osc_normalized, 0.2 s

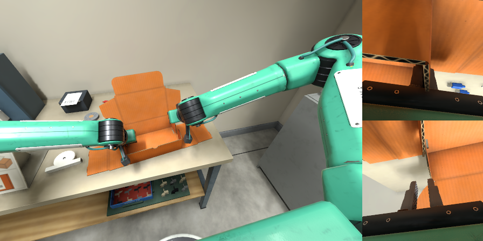R 602 -117 102, 71 7 -70, -10 100 1, 20. L 578 124 18, 51 2 -86, -4 100 -1, 2. Base. Camera 134 -19 529, 71 -17 -69, -23 -97 0

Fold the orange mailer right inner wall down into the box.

[-0.018, -0.076, -0.004, 0.003, 0.213, 0.005, 0.63, 0.000, 0.000, 0.000, 0.000, 0.000, 0.000, 1.00, 0.000, 0.000, 0.000]
